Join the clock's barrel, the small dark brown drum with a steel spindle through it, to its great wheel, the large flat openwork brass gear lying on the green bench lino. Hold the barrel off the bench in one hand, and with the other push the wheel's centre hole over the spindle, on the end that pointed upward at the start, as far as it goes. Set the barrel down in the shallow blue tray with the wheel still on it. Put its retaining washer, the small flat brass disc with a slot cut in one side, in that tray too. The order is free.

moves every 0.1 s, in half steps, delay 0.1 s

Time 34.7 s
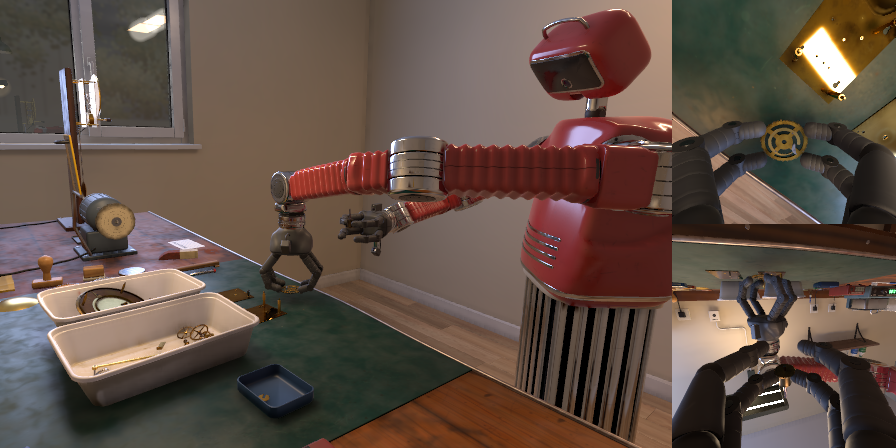C511 R509557524440500420580500440031t518477647i518523646m482514644r482488644e607545624 L476582497500600501400500506036t519527630i518474630m482475630r482526631e533509440

L507392503503466498500
L509398503502464496500
L508402504502462496500
L509406506502462496500
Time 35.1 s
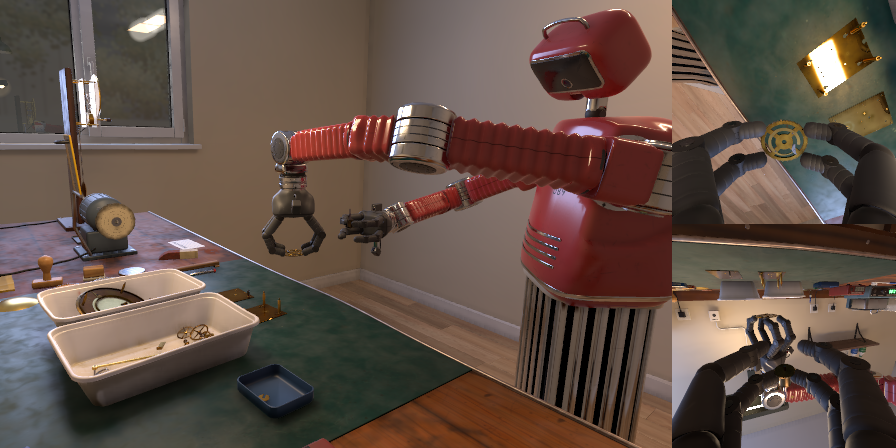C511 R509557524440500420580500440031t518477647i518523646m482514644r482488644e607545624 L477560498502600503402502479036t519527630i518474630m482475630r482526631e534497439

L515408507504464495500
L521414512504464495500
L531418520501464494500
L545428530501464494500
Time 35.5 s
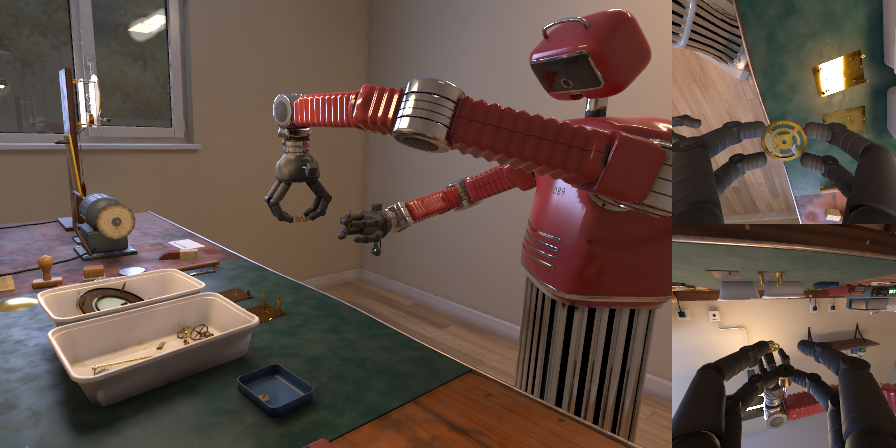C511 R509557524440500420580500440031t518477647i518523646m482514644r482488644e607545624 L481542501504600506412506453036t519527630i518474630m482475630r482526631e537488439

L559450540501464494500
L572472548501462494500
L579492555501464494500
L581504558502464496500
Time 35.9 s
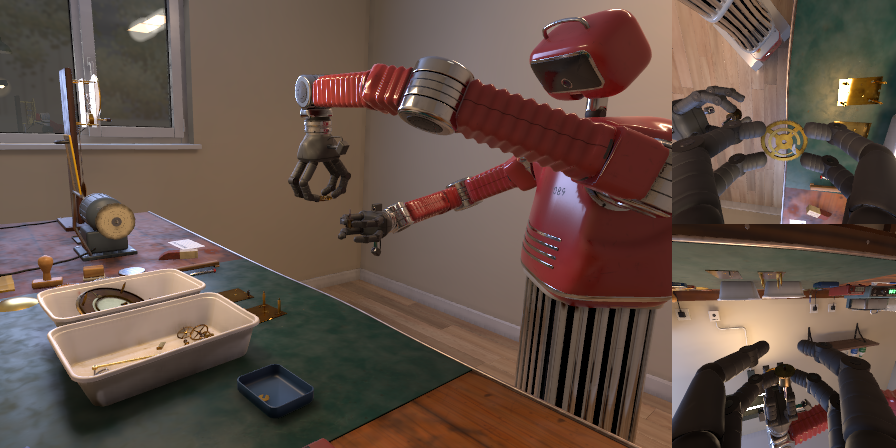C511 R509557524440500420580500440031t518477647i518523646m482514644r482488644e607545624 L496536511506600508428509431036t519527630i518474630m482475630r482526631e539482439

L570520552502470496500
L554528543502480496500
L532528532502490496500
L519522521
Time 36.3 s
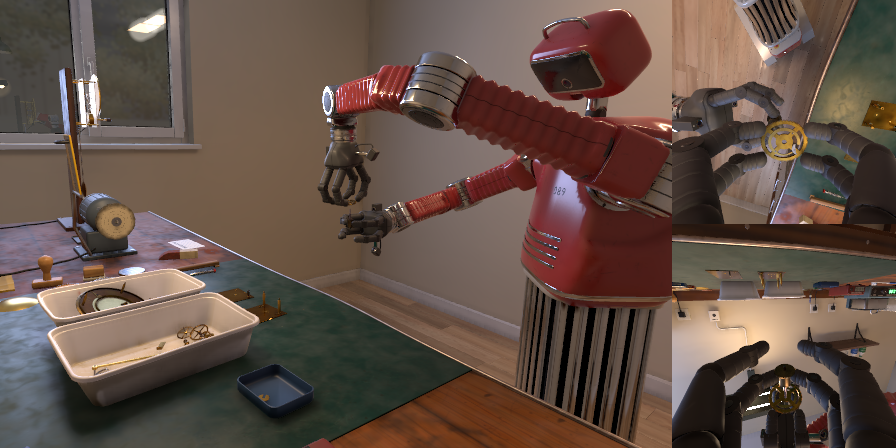C511 R509557524440500420580500440031t518477647i518523646m482514644r482488644e607545624 L507541521507599510440512421036t519527630i518474630m482475630r482526631e539482441

L510510510
hold
hold
hold
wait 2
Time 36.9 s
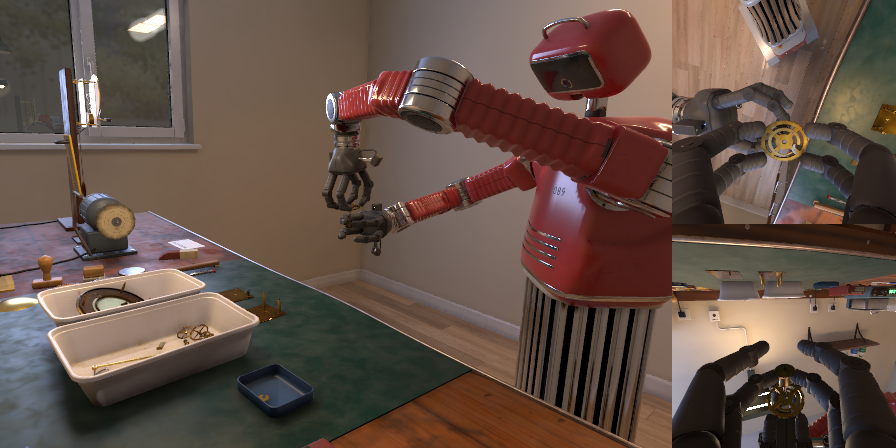C511 R509557524440500420580500440031t518477647i518523646m482514644r482488644e607545624 L508543522507599510440512421036t519527630i518474630m482475630r482526631e539482442

L502498499
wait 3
L503498501
L504500502
L504500502
L504500502
L504500502
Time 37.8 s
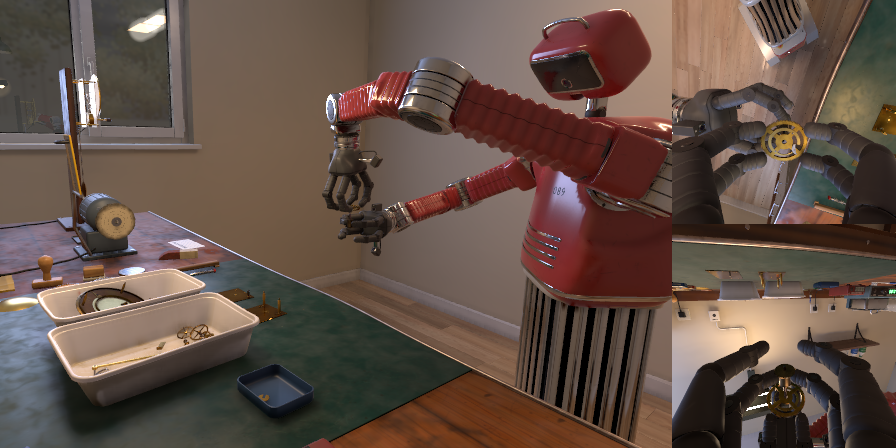C511 R509557524440500420580500440031t518477647i518523646m482514644r482488644e607545624 L508543522507599510440512421036t519527630i518474630m482475630r482526631e539483442

L504500502
L502502503
L501502502
L503502501
